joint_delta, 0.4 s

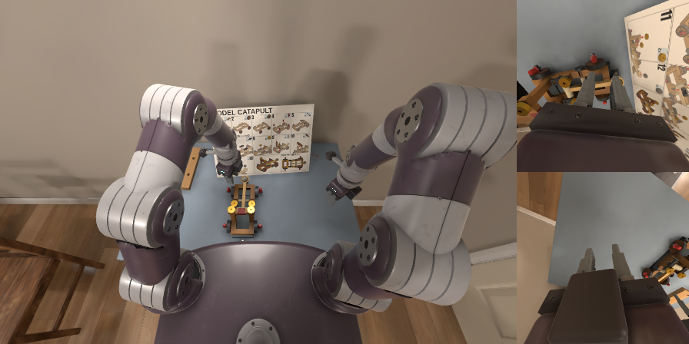R joints 15 1 36 120 0 23 130, 315 -258 174, 0 0 -100, -58 82 0, 34. L joints -13 27 31 95 1 27 -101, 432 101 118, 0 -1 -100, 92 -38 0, 29. Torso joints 749. Base. Head 0 57. Camera 12 -1 811, 54 0 -84, 0 -100 0

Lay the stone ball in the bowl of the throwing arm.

R499500500500499500501500 L633361526642489477540500 B500500500
